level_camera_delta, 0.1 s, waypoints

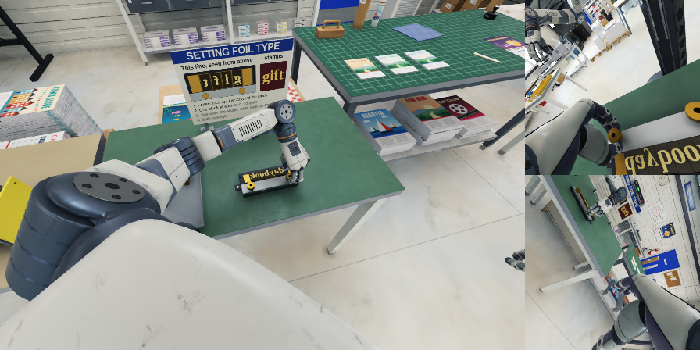R 524 440 57, 34 91 25, -41 -10 91, 96, tips 15 -12 123, 21 106 124, 4 106 125, -13 107 122, -28 104 102. L 95 597 432, 1 100 0, -49 0 87, 18, tips 14 -29 124, 24 -62 126, 5 -62 125, -10 -43 56, -22 -42 51. Base. Head 37 54. Camera 649, 0 81 59, 100 0 0

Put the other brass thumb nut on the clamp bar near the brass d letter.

R500500500500501501500t500500500i500500500 L500500502500536500485t501480493i498513496m500510496r500501500l500500500 B500500500 E501499
